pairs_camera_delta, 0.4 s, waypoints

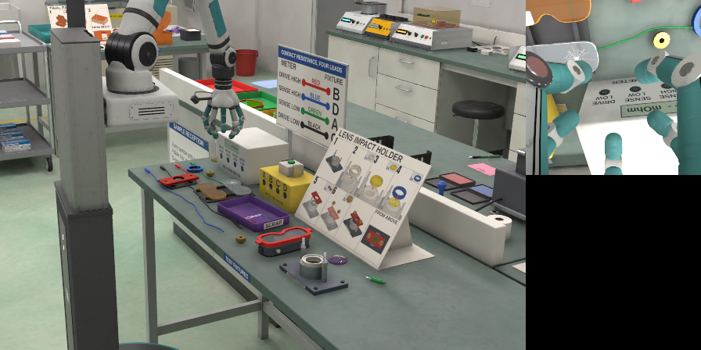R -131 -144 2537, -1 95 31, 54 -26 80, 68, tips 0 -42 147, 40 -13 146, 24 34 147, -25 34 147, -40 -13 147. Base. Camera 861, 2 -95 -32

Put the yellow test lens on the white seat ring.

position x=-53 y=-50 z=+130 rotation rx=+0.6 ry=-11.0 rz=-3.3 grip=-1 thumb thumb_x=+0 thumb_y=+0 thumb_z=+0 index index_x=+0 index_y=+0 index_z=+0 middle middle_x=+0 middle_y=+0 middle_z=-1 ring ring_x=+0 ring_y=+0 ring_z=+0 little little_x=+0 little_y=+0 little_z=+0 | base forward=+0 left=+0 turn_left=+0.0
